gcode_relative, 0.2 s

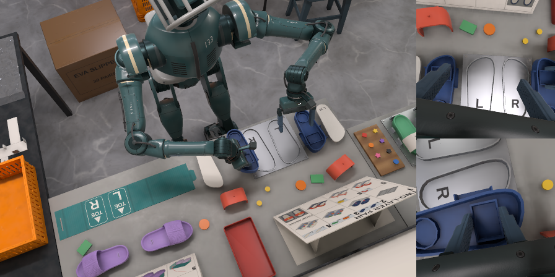R 475 68 75, 0 47 -88, 100 0 1, 42. L 465 269 195, 49 -8 -87, -17 -99 0, 106. Base. Camera 929 -213 1364, -42 12 -90, 36 93 -4

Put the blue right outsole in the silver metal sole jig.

T1 G91 G1 X0.0 Y38.0 Z-2.5 A0.0 B0.0 C0.0 S36.1
T2 G91 G1 X3.6 Y32.8 Z-31.0 A0.1 B1.2 C2.3 S106.0
